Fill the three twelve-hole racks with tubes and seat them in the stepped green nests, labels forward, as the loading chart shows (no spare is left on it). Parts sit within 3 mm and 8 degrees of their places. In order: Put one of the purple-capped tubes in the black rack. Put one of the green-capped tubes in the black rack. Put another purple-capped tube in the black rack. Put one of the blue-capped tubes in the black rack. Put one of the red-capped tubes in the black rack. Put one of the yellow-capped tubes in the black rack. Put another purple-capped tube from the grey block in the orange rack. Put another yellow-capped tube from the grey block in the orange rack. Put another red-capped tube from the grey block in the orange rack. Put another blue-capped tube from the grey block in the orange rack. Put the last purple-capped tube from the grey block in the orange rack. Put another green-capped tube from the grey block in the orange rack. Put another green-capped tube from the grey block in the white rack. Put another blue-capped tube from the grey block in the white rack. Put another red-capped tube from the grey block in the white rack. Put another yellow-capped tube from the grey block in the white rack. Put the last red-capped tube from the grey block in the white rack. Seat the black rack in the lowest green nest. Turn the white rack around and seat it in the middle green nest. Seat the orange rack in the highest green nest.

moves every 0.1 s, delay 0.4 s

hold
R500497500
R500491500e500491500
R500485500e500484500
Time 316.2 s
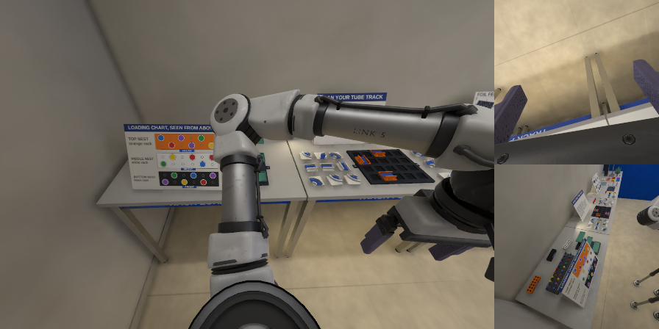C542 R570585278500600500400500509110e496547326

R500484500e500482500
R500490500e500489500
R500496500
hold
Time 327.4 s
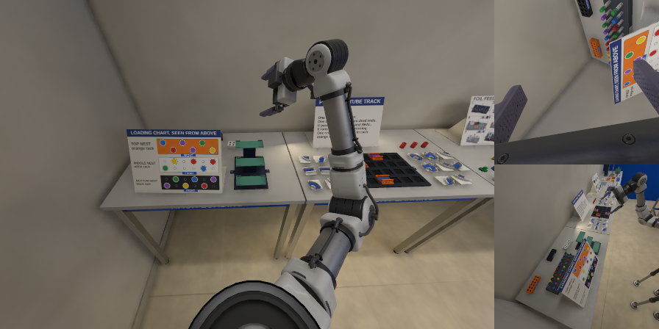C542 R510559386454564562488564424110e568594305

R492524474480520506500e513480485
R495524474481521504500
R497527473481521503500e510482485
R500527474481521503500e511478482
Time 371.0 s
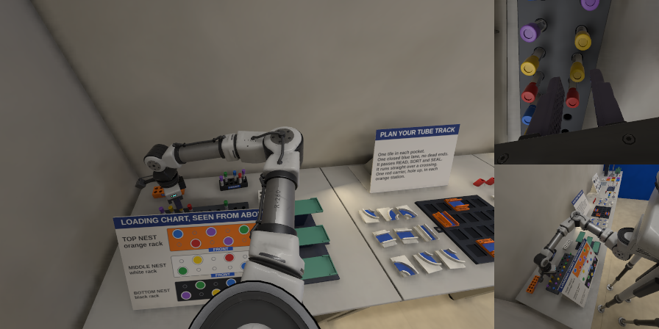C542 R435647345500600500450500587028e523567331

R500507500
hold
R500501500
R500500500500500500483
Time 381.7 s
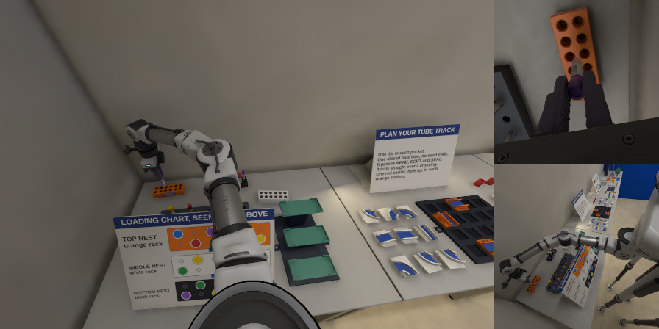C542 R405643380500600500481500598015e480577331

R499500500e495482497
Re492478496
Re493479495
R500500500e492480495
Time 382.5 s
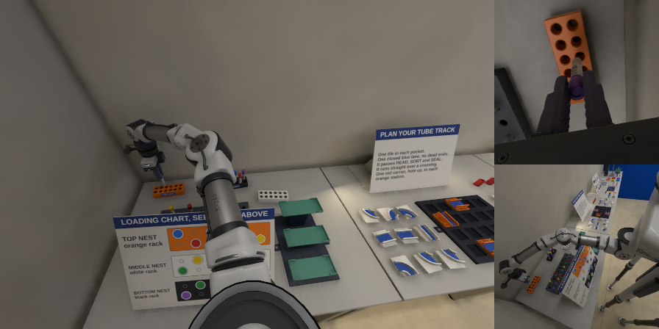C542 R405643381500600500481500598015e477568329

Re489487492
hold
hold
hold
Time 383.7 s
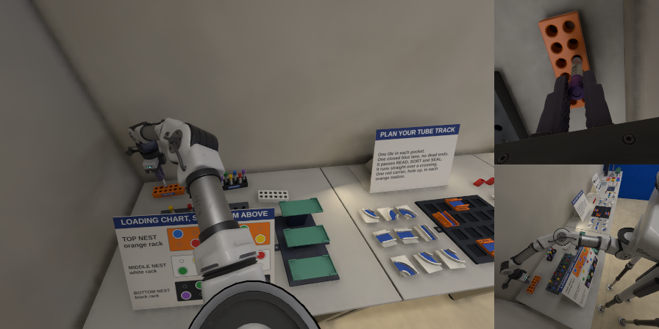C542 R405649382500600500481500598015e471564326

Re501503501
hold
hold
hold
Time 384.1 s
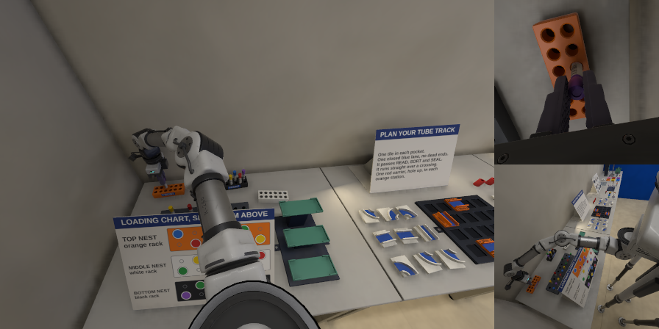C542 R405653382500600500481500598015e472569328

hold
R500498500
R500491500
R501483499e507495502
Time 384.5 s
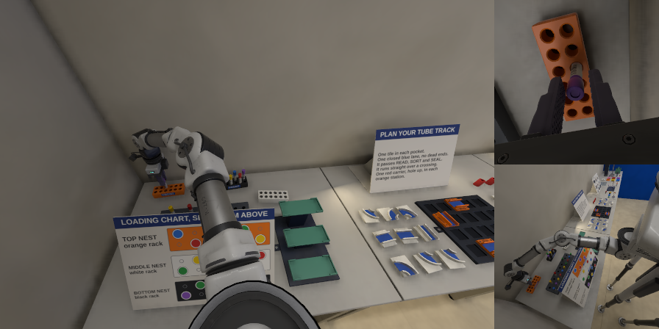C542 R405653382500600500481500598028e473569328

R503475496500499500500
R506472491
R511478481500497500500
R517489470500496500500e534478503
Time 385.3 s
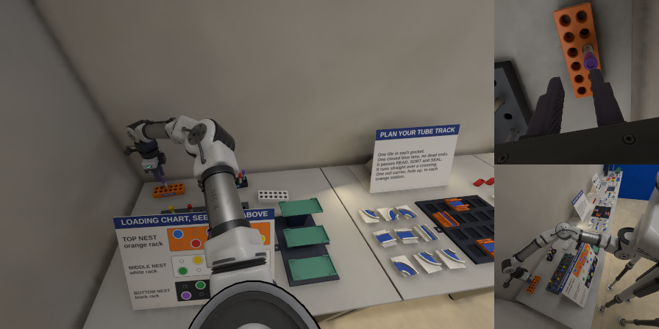C542 R411641372500600501477499597028e484559329

R523507460499495500500e533501501
R519506466500496500500e527501500
R514504475500497499500e517501500
R509502483e509498499
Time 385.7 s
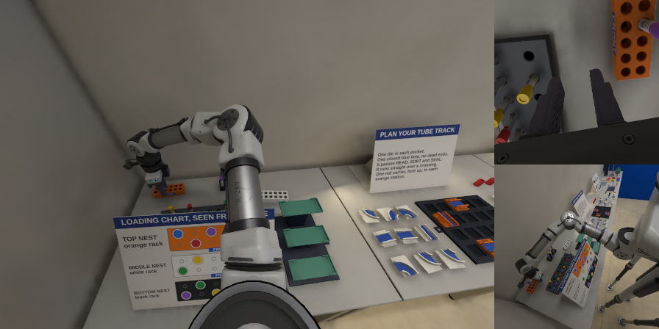C542 R420644356499600500471500596028e500553329

R504502491499499500500e504499499
hold
hold
hold
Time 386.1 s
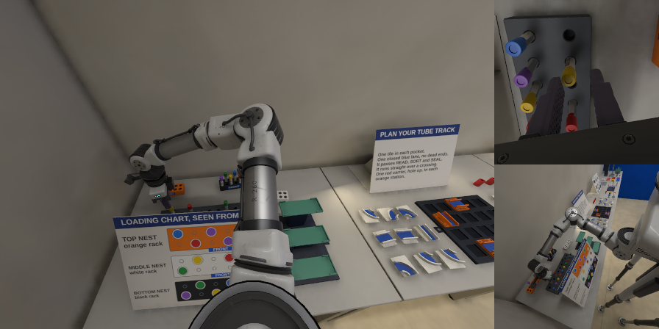C542 R426646344500600501466499594028e508553329

R501505501
R502511501
R501516501
R500517501
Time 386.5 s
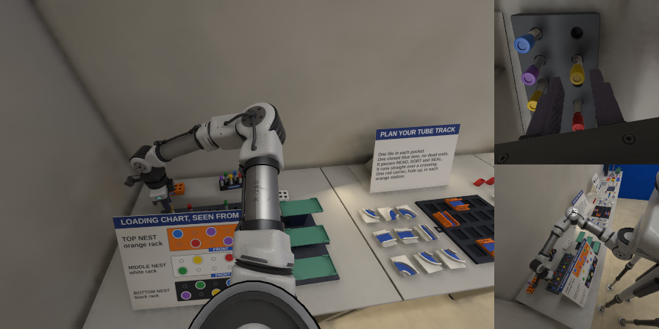C542 R426646344500600500466500594028e508552329

R500513500
R500507500
R500503500
hold
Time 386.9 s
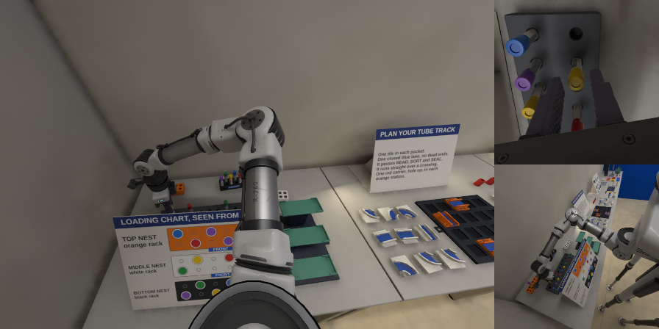C542 R427651344500600500466500594028e508556330

R500500500
R500499500500500500483
hold
R500500500
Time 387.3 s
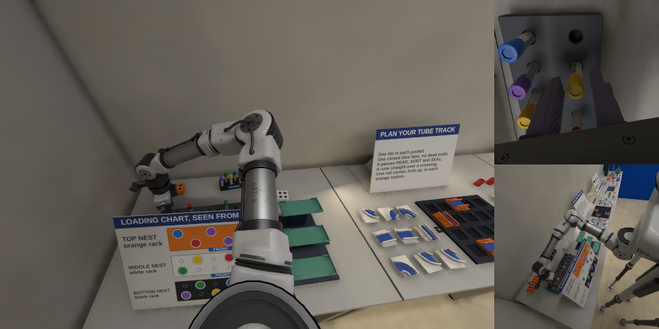C542 R427653344500600500466500594028e508557330

hold
hold
hold
R500499500
R500492500
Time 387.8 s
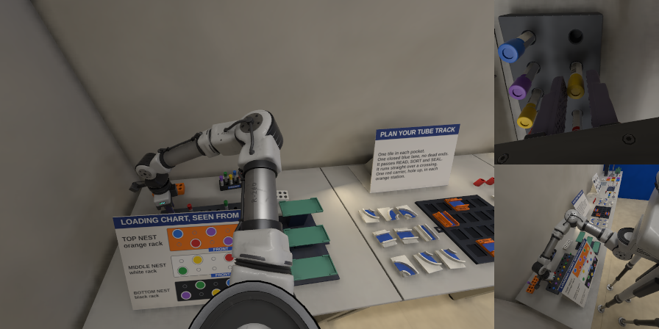C542 R427653344500600500466500594015e508557330

R500483500e502489497
R500471501e503482494
R500463503e507487495
R500466509500501500500e509499499
R499476518500502500500
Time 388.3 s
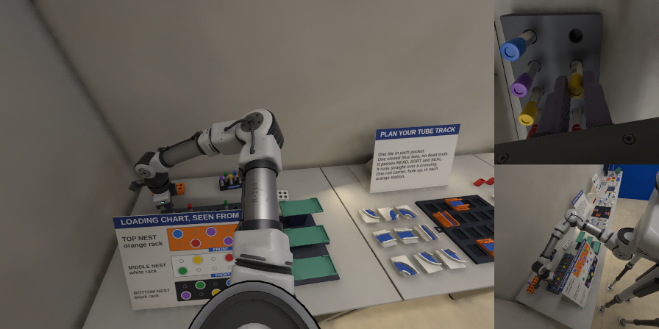C542 R427650344500600500466500594015e508555329

R497491531499504500500
R495503542500506500500
R494511549500506500500
R495513550500506500500e479519506
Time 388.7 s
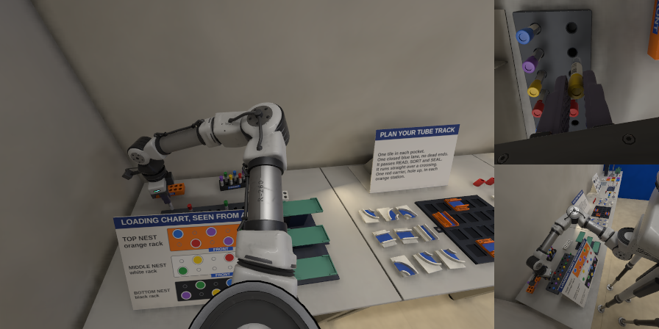C542 R426637350499600500468500595015e511553329

R495512545500506500500
R496510538501505500500
R497508528501504500500
R498505519
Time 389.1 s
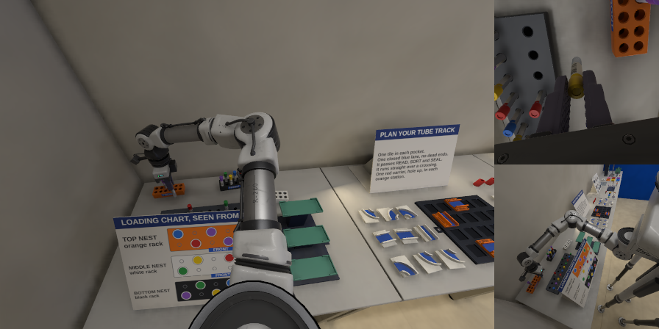C542 R424640369500600499477501597015e504560331

R499502510501501500500
hold
hold
hold
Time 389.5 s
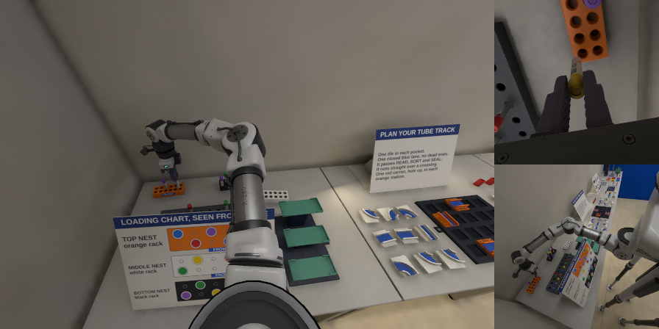C542 R423643379500600499481501598015e498566332

R499504499
R498509498
R498515498
R499517499
R500518500e497506501
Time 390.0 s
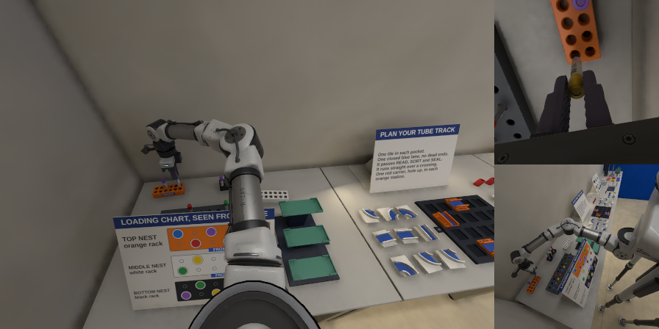C542 R423643380500600500481500598015e497567332

R500517500
R500511500
R500506500500500500513
hold
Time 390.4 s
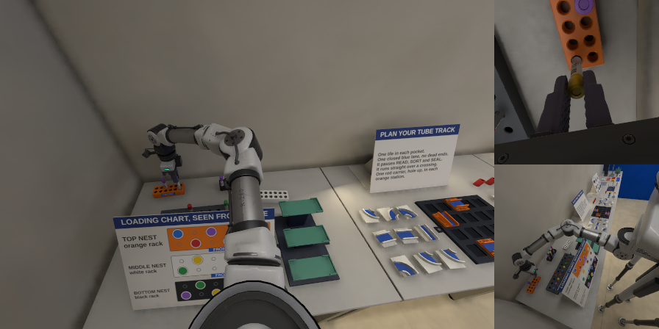C542 R422649379500600500481500598015e497570333

hold
hold
hold
hold
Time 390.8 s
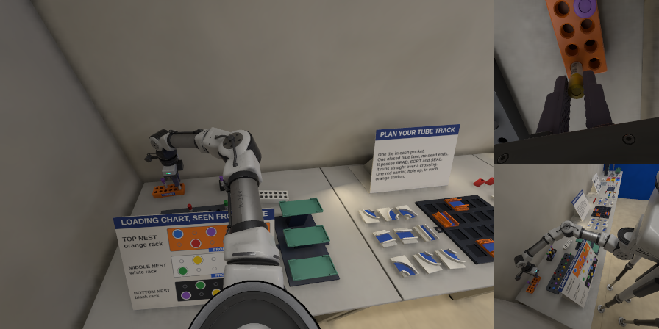C542 R422653379500600500481500598015e496571333

R500498500
R500490500
R501480499
R504471495500499500500
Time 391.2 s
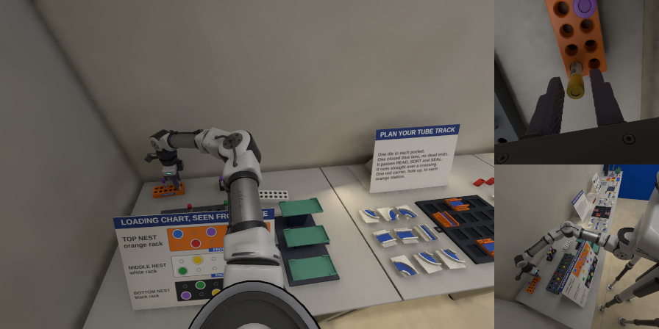C542 R422653379500600500481500598028e496571333

R508468488500497500500
R516479475500493500500e526475495
R524493464500490500500
R530505456500488500500
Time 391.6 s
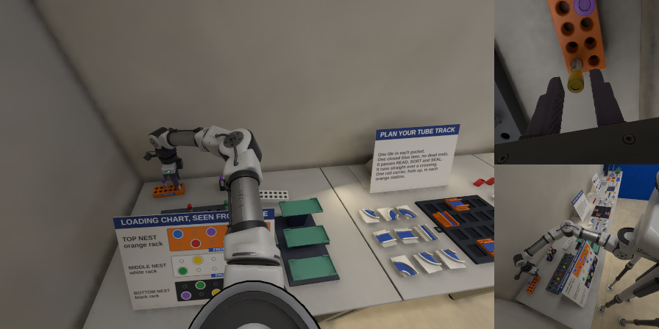C542 R423648379500600500481500598028e498568333

R532508453500487500500
R530509455500487500500e536488491
R526508460500489500500e529489491
R519507470499492500500e520493493
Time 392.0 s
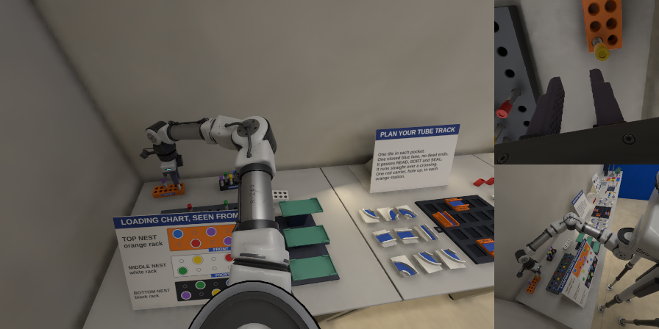C542 R430641368500600500471500596028e512559330

R513505480499495500500e513497495
R507503490e506499498
Re502501500
hold
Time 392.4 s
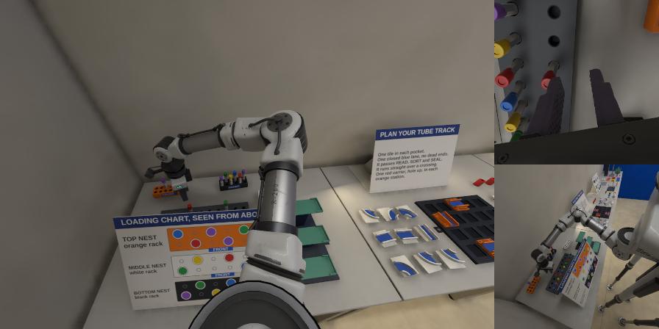C542 R443645349500600500454499589028e524555327

hold
R500505500
R500511499
R500517499
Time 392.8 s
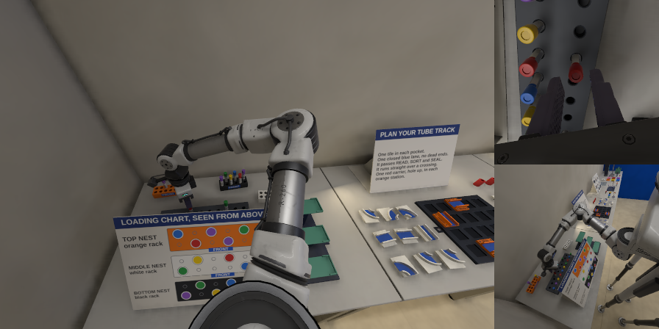C542 R444646346500600500452500588028e526555326

R500518500
R500514501
R500508500
hold
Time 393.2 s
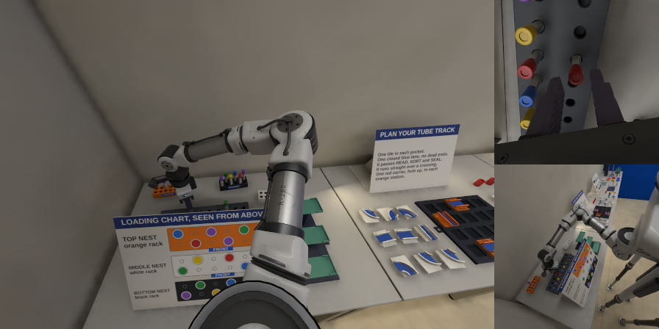C542 R444650346500600500452500588028e526557327

hold
hold
R500500500500500500483
hold
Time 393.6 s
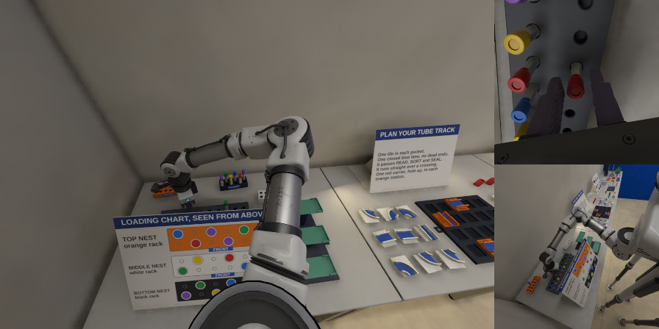C542 R444654346500600500452500588028e525559328

hold
hold
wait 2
R500495500
R500486500e500490497
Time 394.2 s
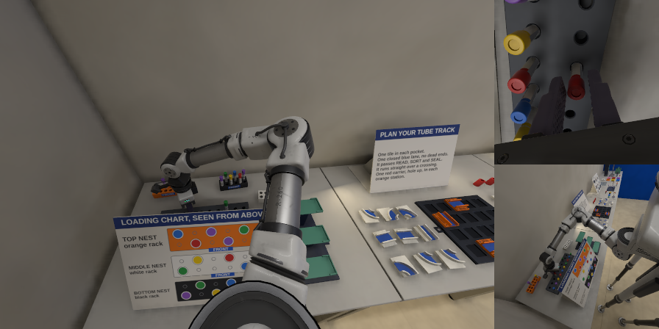C542 R444654346500600500452500588015e525559328

R500475501e502483494
R499463501e505490495
R494462505500501500500e504498498
R486471510500503500500e492502503
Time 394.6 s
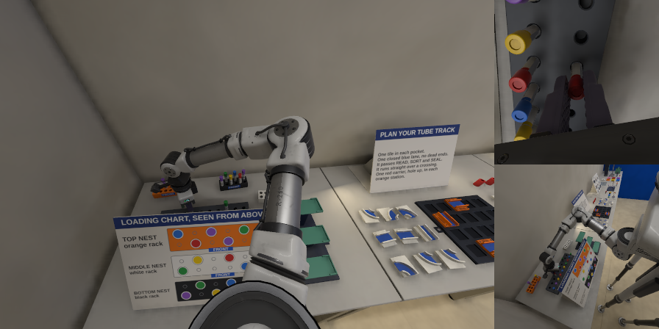C542 R444650346500600500452500588015e526558327

R474486517500505499500e476505508
R462498524500507500500e461510512
R456506529500509500500e453513512
R454509531500510500500e450516510
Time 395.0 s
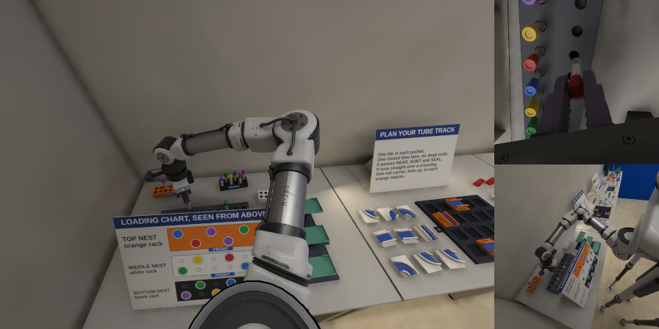C542 R440637349500600500455500589015e526555327

R454510531500510500500e449518507
R453511531500509500500e446521504
R456511529501509500500e447520500
R461510526501508500500e450520497
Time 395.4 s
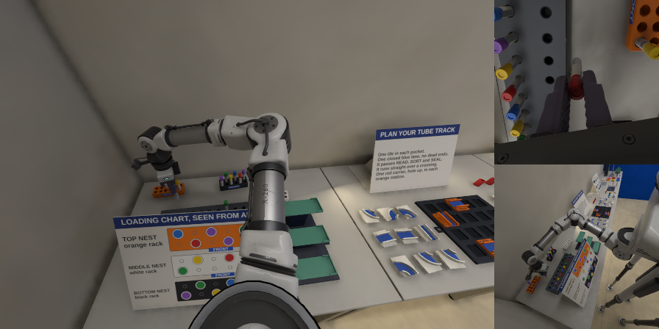C542 R425638359500600499465501594015e508560331

R470507521501506500500e459516495
R479505515501504501500
R487503509501503501500
hold
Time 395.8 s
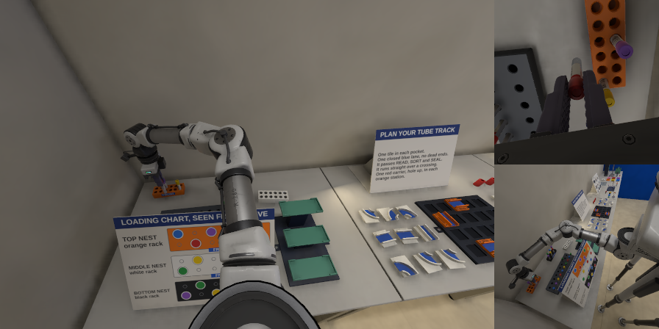C542 R405642372501600499478501598015e486569331

hold
hold
R500504501
R499508502
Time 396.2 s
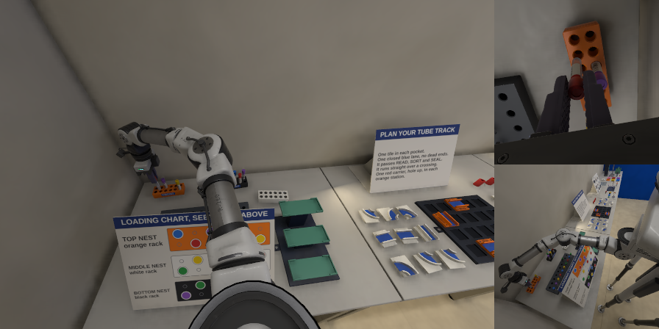C542 R401643375500600500481500598015e478572330

R499514501
R499517500
R500519500
R500517500
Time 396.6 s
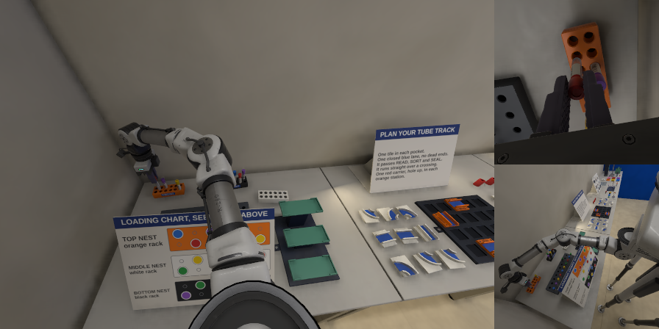C542 R401645376500600500481500598015e477573330

R500511500
R500505500500500500513
hold
hold
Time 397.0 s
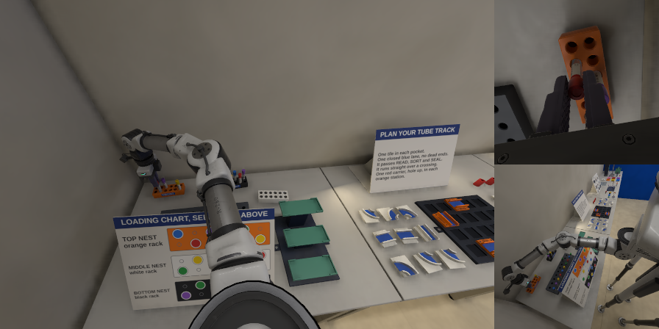C542 R400652376500600500481500598015e477577330

hold
R500500500
hold
R500499500
R500490500
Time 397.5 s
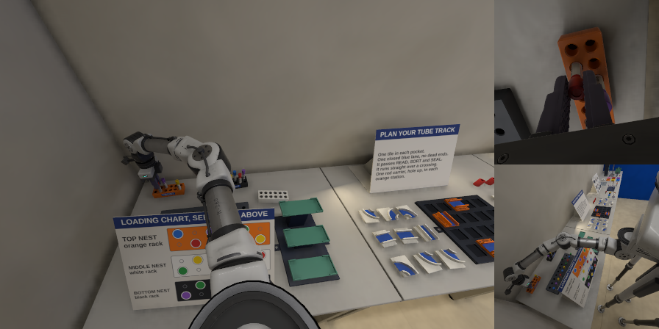C542 R400653376500600500481500598026e477578330

R500479499e502484499
R502470495500497500500
R505469488500494500500
R510480477500488500500
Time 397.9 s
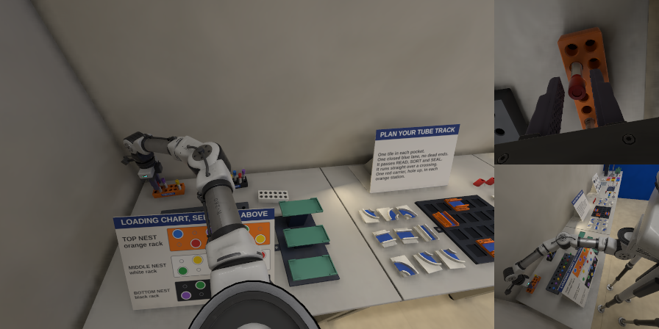C542 R400652376500600500481500598028e477577330

R514492467500484500500
R516501461500481500500e531486503
R517504459500480500500
R517506458500479500500
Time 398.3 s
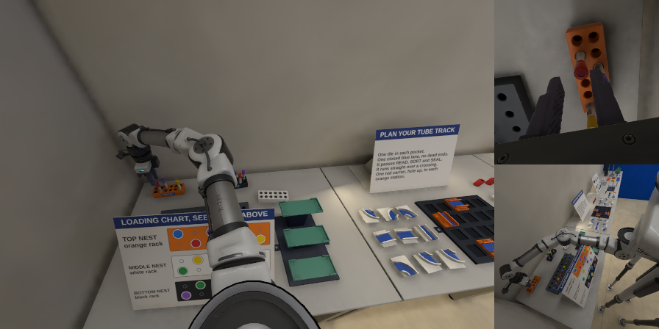C542 R402641371500600500473500596028e483569331

R517506458500479500500
R517506459500480500500e520494500
R517505460499480500500e519493499
R516505462499481500500e516495499
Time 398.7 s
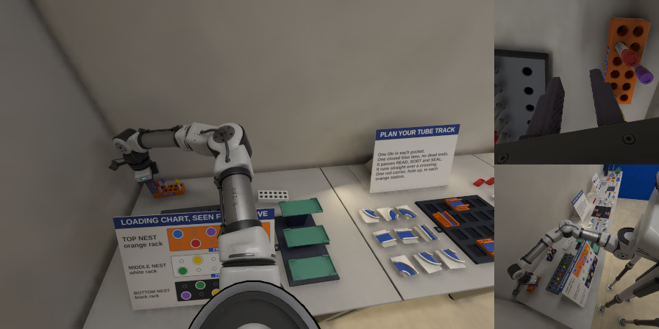C542 R409642354500600500447499585028e495564332

R514505466500484500500e513497499
R510504475500488500500e509497499
R507502484500492500500
R504501492499496500500
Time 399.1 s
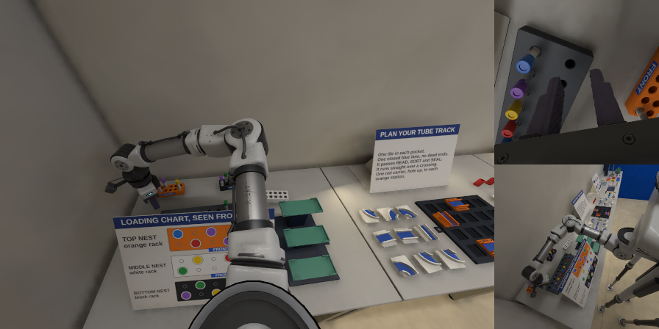C542 R416644340500600500427500569028e503562332

hold
hold
R499500500500500499500
hold
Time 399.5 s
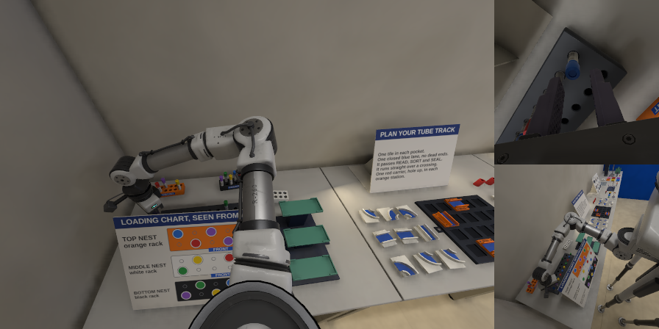C542 R420645330500600500417499556028e506561331

R500500500
R500501500
R499506500
R498511500
